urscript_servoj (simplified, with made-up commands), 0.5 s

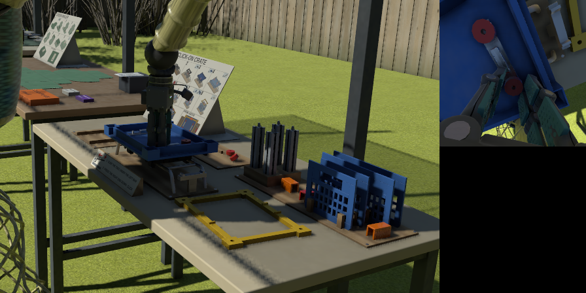R joints 115 29 39 128 -94 -48 131, 534 -101 129, -1 -1 -100, -64 -77 1, 31. Torso joints 705. Base. Camera -113 -1554 562, 48 83 -27, 87 -49 5
servoj([2.0124, 0.5031, 0.6890, 2.2365, -1.6396, -0.8323, 2.2796])
rq_move(185)
set_torso([0.705])
set_base([0.000, 0.000, 0.0000])

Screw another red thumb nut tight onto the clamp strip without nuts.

servoj([2.0701, 0.5212, 0.7216, 2.2369, -1.5417, -0.8674, 2.0713])
rq_move(169)
set_torso([0.706])
set_base([0.000, 0.000, -0.0005])
